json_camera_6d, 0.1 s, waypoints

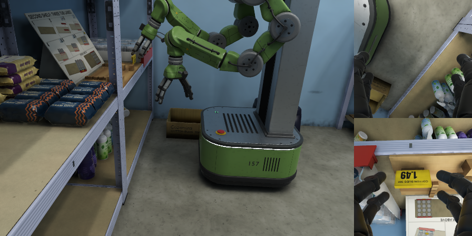R -194 -329 1450, -52 77 36, -6 39 -92, 74, tips 18 -48 146, 18 43 145, -18 48 147, -18 -48 146. L -12 -88 1252, -3 92 39, -88 15 -44, 126, tips 18 74 147, 18 -74 147, -18 -74 147, -18 74 147. Base. Camera 817, 3 -92 -39
{"right": {"position": [-0.194, -0.329, 1.450], "rotation": [0.851, 0.501, 0.156, -0.061, 0.390, -0.919], "gripper": 0.074, "thumb": [0.018, -0.048, 0.146], "index": [0.018, 0.043, 0.145], "middle": [-0.018, 0.048, 0.147], "ring": [-0.018, -0.048, 0.146]}, "left": {"position": [-0.012, -0.088, 1.252], "rotation": [0.465, 0.359, -0.809, -0.884, 0.152, -0.441], "gripper": 0.126, "thumb": [0.018, 0.074, 0.147], "index": [0.018, -0.074, 0.147], "middle": [-0.018, -0.074, 0.147], "ring": [-0.018, 0.074, 0.147]}, "base": [0.000, 0.000, 0.000]}

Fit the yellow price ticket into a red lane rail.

{"right": {"position": [-0.200, -0.310, 1.458], "rotation": [0.850, 0.503, 0.158, -0.061, 0.391, -0.918], "gripper": 0.079, "thumb": [0.018, -0.048, 0.146], "index": [0.018, 0.047, 0.147], "middle": [-0.018, 0.047, 0.147], "ring": [-0.018, -0.048, 0.146]}, "left": {"position": [-0.011, -0.088, 1.252], "rotation": [0.466, 0.359, -0.809, -0.884, 0.149, -0.444], "gripper": 0.126, "thumb": [0.018, 0.074, 0.147], "index": [0.018, -0.074, 0.147], "middle": [-0.018, -0.073, 0.147], "ring": [-0.018, 0.074, 0.147]}, "base": [-0.001, 0.000, 0.000]}
